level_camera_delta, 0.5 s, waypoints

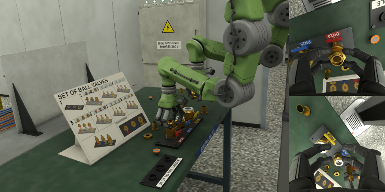R 222 402 1197, 0 100 0, 39 0 -92, 23, tips 19 -20 131, 18 19 131, -18 19 131, -18 -19 130. L 77 462 1058, 0 100 0, -72 0 -70, 23, tips 18 20 130, 18 -19 131, -18 -18 130, -18 19 131. Base. Camera 532, -2 29 96, 100 8 0

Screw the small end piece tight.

R499500499500499500501t500501500i500500500m500501500r500500500 L500500500500636500485t500490495i500520488m500519489r500479488 B500500500
